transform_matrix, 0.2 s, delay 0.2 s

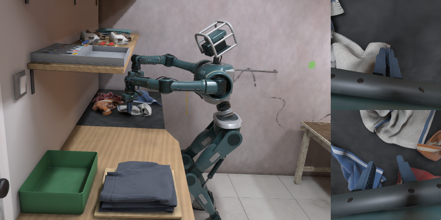R 554 -214 950, 0 0 -100, 86 51 0, 44. L 580 27 848, 0 0 -100, 72 70 0, 4. Base. Camera 475 2026 1516, -6 -95 -31, -100 5 6
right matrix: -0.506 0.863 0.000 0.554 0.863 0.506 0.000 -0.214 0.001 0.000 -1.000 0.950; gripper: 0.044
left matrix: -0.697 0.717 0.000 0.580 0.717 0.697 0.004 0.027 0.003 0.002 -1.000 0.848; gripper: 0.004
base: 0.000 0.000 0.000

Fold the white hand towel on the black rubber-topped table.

right matrix: -0.506 0.863 -0.001 0.554 0.863 0.506 0.000 -0.213 0.000 -0.001 -1.000 0.949
left matrix: -0.630 0.777 -0.005 0.545 0.777 0.630 0.004 0.062 0.006 -0.002 -1.000 0.873; gripper: 0.000
